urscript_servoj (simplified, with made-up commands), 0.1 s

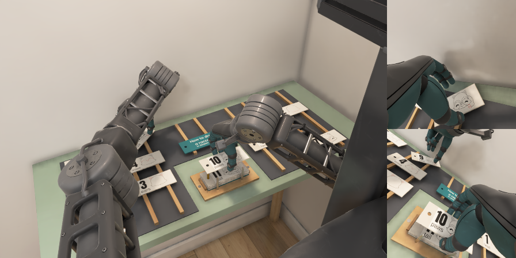R joints 35 14 -44 114 11 -98 42, 514 -25 896, 2 1 -100, 99 12 2, 48, tips 15 15 125, 24 78 125, 7 78 125, -10 41 63. L joints 75 6 -73 42 31 -85 85, 747 155 872, 1 1 -100, -65 -76 -2, 58, tips 14 -10 124, 24 -83 125, 6 -83 126, -10 -40 66. Torso joints 365. Base. Camera -22 193 1469, 75 -20 -63, -31 -95 -6
right: servoj([0.6031, 0.2400, -0.7644, 1.9822, 0.1839, -1.7130, 0.7331])
right: rq_move(127)
right: set_thumb([0.015, 0.015, 0.125])
right: set_index([0.024, 0.078, 0.125])
right: set_middle([0.007, 0.078, 0.125])
right: set_ring([-0.010, 0.041, 0.063])
left: servoj([1.3101, 0.1038, -1.2707, 0.7244, 0.5359, -1.4819, 1.4895])
left: rq_move(100)
left: set_thumb([0.014, -0.010, 0.124])
left: set_index([0.024, -0.083, 0.125])
left: set_middle([0.006, -0.083, 0.126])
left: set_ring([-0.010, -0.040, 0.066])
set_torso([0.365])
set_base([0.000, 0.000, 0.0000])

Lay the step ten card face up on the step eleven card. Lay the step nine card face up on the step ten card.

right: servoj([0.6020, 0.2387, -0.7696, 1.9756, 0.1825, -1.7173, 0.7318])
right: rq_move(135)
right: set_thumb([0.015, 0.017, 0.125])
right: set_index([0.024, 0.077, 0.125])
right: set_middle([0.007, 0.077, 0.125])
right: set_ring([-0.010, 0.040, 0.064])
left: servoj([1.3100, 0.1041, -1.2706, 0.7254, 0.5360, -1.4820, 1.4897])
left: rq_move(101)
left: set_thumb([0.015, -0.009, 0.124])
left: set_index([0.023, -0.083, 0.125])
left: set_ring([-0.010, -0.040, 0.065])
